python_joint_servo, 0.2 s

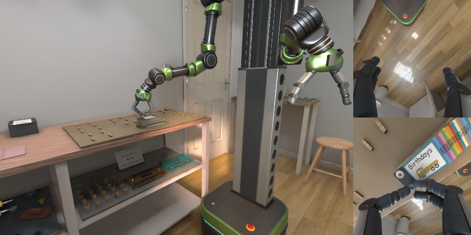R joints 13 1 81 -24 -42 -146, 520 -359 84, 6 -5 -100, -81 58 -8, 4, tips 0 -12 130, 12 10 131, -12 10 131. L joints 22 -12 116 -42 -110 -89, 321 392 213, 0 0 -100, -58 82 0, 126, tips 0 75 145, 12 -74 147, -12 -74 147. Torso joints 839. Base. Camera 1018 530 295, -63 -75 -22, -76 65 -3
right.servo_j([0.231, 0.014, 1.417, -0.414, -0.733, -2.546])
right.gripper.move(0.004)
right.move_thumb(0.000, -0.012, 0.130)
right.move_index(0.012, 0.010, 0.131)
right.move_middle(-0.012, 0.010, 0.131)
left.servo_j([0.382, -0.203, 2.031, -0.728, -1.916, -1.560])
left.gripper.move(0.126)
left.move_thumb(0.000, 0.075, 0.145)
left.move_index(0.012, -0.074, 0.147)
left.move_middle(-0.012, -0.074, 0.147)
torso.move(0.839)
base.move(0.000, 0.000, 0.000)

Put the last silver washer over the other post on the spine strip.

right.servo_j([0.223, 0.021, 1.394, -0.418, -0.713, -2.537])
right.gripper.move(0.000)
right.move_thumb(0.000, -0.007, 0.128)
right.move_index(0.012, 0.007, 0.129)
right.move_middle(-0.012, 0.007, 0.129)
left.servo_j([0.382, -0.204, 2.032, -0.728, -1.916, -1.560])
